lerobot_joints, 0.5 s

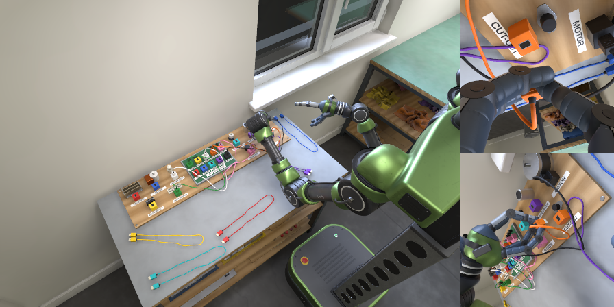R joints -7 -2 136 39 -50 144, 564 -69 1026, 68 37 -63, -44 -47 -76, 126, tips 0 -75 146, 12 74 146, -12 74 146. L joints -2 27 92 40 -77 166, 659 64 907, -3 -45 -89, 86 -47 21, 0, tips 0 6 144, 12 5 141, -12 -17 147. Torso joints 537. Base. Camera -43 768 1995, 51 -33 -79, -57 -82 -2
{"right_j1.pos": -6.8, "right_j2.pos": -1.8, "right_j3.pos": 135.7, "right_j4.pos": 39.2, "right_j5.pos": -50.3, "right_j6.pos": 143.8, "right_grip.pos": 100, "right_thumb_x.pos": 0.0, "right_thumb_y.pos": -75.3, "right_thumb_z.pos": 145.5, "right_index_x.pos": 11.5, "right_index_y.pos": 73.5, "right_index_z.pos": 146.4, "right_middle_x.pos": -11.5, "right_middle_y.pos": 74.1, "right_middle_z.pos": 146.5, "left_j1.pos": -2.4, "left_j2.pos": 26.9, "left_j3.pos": 91.6, "left_j4.pos": 40.2, "left_j5.pos": -76.7, "left_j6.pos": 165.9, "left_grip.pos": 0, "left_thumb_x.pos": 0.0, "left_thumb_y.pos": 6.5, "left_thumb_z.pos": 143.6, "left_index_x.pos": 11.5, "left_index_y.pos": 5.3, "left_index_z.pos": 140.6, "left_middle_x.pos": -11.5, "left_middle_y.pos": -16.7, "left_middle_z.pos": 146.9, "t1.pos": 537.0, "forward.pos": 0.0, "left.pos": 0.0, "turn_left.pos": 0.0}

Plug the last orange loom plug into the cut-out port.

{"right_j1.pos": -6.8, "right_j2.pos": -1.8, "right_j3.pos": 135.7, "right_j4.pos": 39.3, "right_j5.pos": -50.4, "right_j6.pos": 143.7, "right_grip.pos": 100, "right_thumb_x.pos": 0.0, "right_thumb_y.pos": -75.4, "right_thumb_z.pos": 145.5, "right_index_x.pos": 11.5, "right_index_y.pos": 73.8, "right_index_z.pos": 146.3, "right_middle_x.pos": -11.5, "right_middle_y.pos": 73.8, "right_middle_z.pos": 146.2, "left_j1.pos": -3.0, "left_j2.pos": 28.5, "left_j3.pos": 86.5, "left_j4.pos": 37.7, "left_j5.pos": -77.1, "left_j6.pos": 168.1, "left_grip.pos": 0, "left_thumb_x.pos": 0.0, "left_thumb_y.pos": -10.5, "left_thumb_z.pos": 135.6, "left_index_x.pos": 11.5, "left_index_y.pos": 10.3, "left_index_z.pos": 137.6, "left_middle_x.pos": -11.5, "left_middle_y.pos": 13.3, "left_middle_z.pos": 131.9, "t1.pos": 537.1, "forward.pos": 0.0, "left.pos": 0.1, "turn_left.pos": 0.0}
